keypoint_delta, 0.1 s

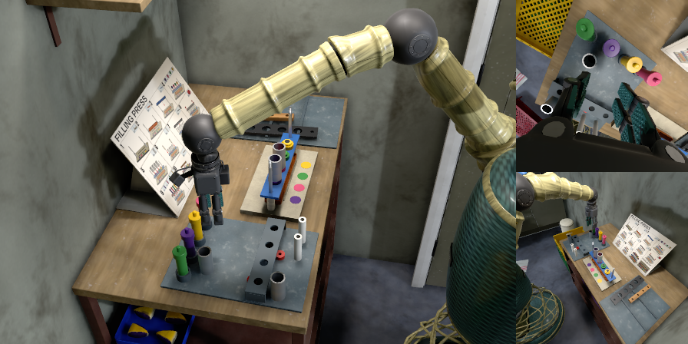R -142 959 957, 1 100 0, -4 0 100, 50. Camera 1140, -2 66 75, 100 3 0

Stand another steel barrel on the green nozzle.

R482530470488500499509501499
